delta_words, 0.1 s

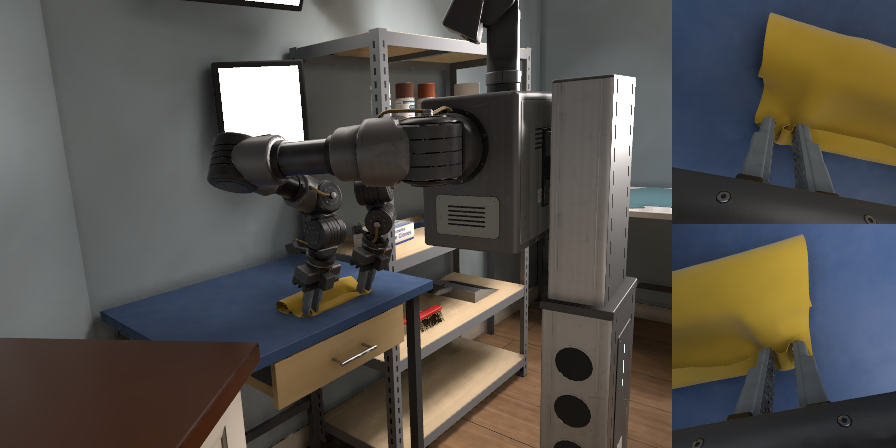R 49 434 1307, -24 94 24, 71 0 70, 18. L -89 433 1172, -24 94 24, 71 0 70, 18. Base. Camera 1234, -1 19 98, 100 6 0

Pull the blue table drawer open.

R right 1 up 1 away 2 tipaway 0 open 4 L left 2 up 1 near 1 tipaway 0
